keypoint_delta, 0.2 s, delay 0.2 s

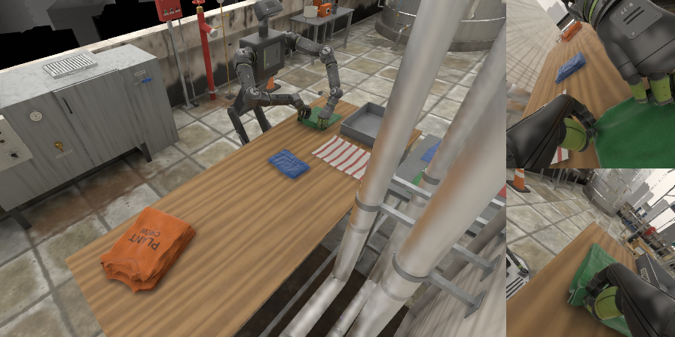R 297 1073 1641, 3 100 2, 69 -4 72, 3, tips 17 42 122, 21 60 126, 4 60 126, -12 55 122, -28 55 109. L 410 1069 1536, -1 100 -1, 67 1 75, 3, tips 15 -41 123, 21 -59 126, 4 -58 126, -13 -51 122, -27 -53 109. Base. Camera 1113, -3 68 73, 100 4 0

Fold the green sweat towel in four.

R510485512497499496490501490t502522490i499482493m501490496r500497500l500501500 L510485509492501494498500501t503475488i499519493m500509496r500499500l500500500 B500500500
